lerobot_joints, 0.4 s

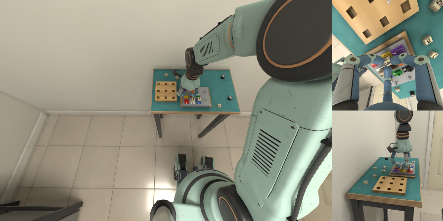R joints -18 22 110 -5 37 77, 416 144 842, 1 0 -100, 58 -82 0, 17, tips 0 -17 132, 14 7 133, -14 8 132. Torso joints 203. Base. Camera 36 217 1429, 41 5 -91, 11 -99 0
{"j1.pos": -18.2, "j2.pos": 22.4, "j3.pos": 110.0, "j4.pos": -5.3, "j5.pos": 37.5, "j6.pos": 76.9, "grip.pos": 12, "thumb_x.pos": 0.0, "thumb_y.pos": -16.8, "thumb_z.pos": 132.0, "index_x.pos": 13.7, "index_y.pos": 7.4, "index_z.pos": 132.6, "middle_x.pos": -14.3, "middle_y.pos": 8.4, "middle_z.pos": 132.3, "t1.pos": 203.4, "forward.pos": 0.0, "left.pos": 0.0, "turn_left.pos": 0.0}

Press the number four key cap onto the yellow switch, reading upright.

{"j1.pos": -18.0, "j2.pos": 23.5, "j3.pos": 110.2, "j4.pos": -5.2, "j5.pos": 36.1, "j6.pos": 76.9, "grip.pos": 1, "thumb_x.pos": 0.0, "thumb_y.pos": -12.5, "thumb_z.pos": 129.8, "index_x.pos": 10.5, "index_y.pos": 5.3, "index_z.pos": 130.4, "middle_x.pos": -8.9, "middle_y.pos": 4.6, "middle_z.pos": 128.6, "t1.pos": 203.4, "forward.pos": 0.0, "left.pos": 0.0, "turn_left.pos": 0.0}
